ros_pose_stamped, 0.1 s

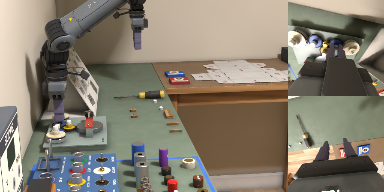R 143 -230 182, 0 0 -100, 1 -100 0, 46. L 433 343 57, 1 0 -100, 1 -100 0, 14. Base. Camera 267 1793 526, -7 -96 -27, -100 8 -2
right_pose: {position: {x: 0.1432, y: -0.2296, z: 0.1825}, orientation: {x: 1.000, y: 0.006, z: -0.002, w: 0.001}}
right_gripper: {position: 0.0458}
left_pose: {position: {x: 0.4327, y: 0.3431, z: 0.0573}, orientation: {x: 1.000, y: 0.005, z: 0.003, w: 0.001}}
left_gripper: {position: 0.0138}
base: {forward: 0.0000, left: 0.0000, turn_left: 0.000}

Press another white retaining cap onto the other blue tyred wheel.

right_pose: {position: {x: 0.1434, y: -0.2292, z: 0.1822}, orientation: {x: 1.000, y: 0.006, z: -0.002, w: 0.001}}
left_pose: {position: {x: 0.4331, y: 0.3439, z: 0.0588}, orientation: {x: 1.000, y: 0.005, z: 0.004, w: -0.001}}
left_gripper: {position: 0.0000}
base: {forward: -0.0002, left: 0.0000, turn_left: 0.000}
